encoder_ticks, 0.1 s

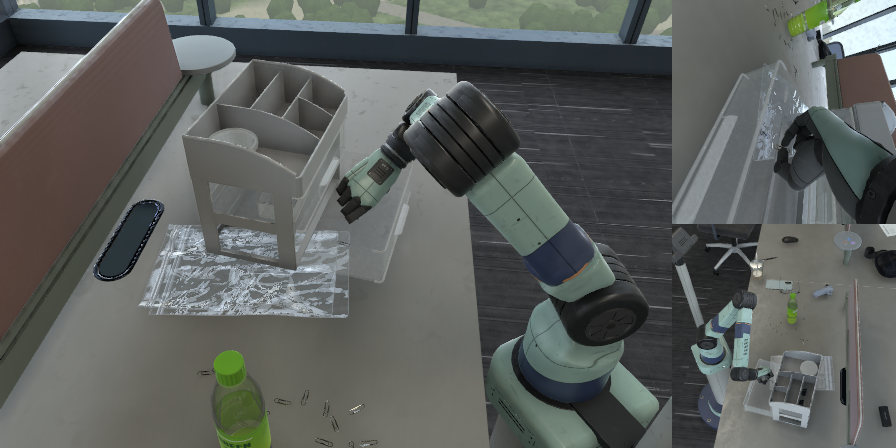R joints -70 40 -78 116 84 92 -172, 409 211 65, 40 30 -87, -55 83 3, 0, tips 18 35 106, 19 54 108, 7 44 68, -10 41 61, -21 40 55. Camera -328 595 776, 68 -32 -66, -43 -90 0
1257,2505,1155,3366,3009,3095,91,0,18,35,106,19,54,108,7,44,68,-10,41,61,-21,40,55

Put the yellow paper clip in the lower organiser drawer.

1368,2418,1343,3376,2961,2957,71,0,18,37,105,19,51,106,7,44,68,-10,40,61,-21,40,55
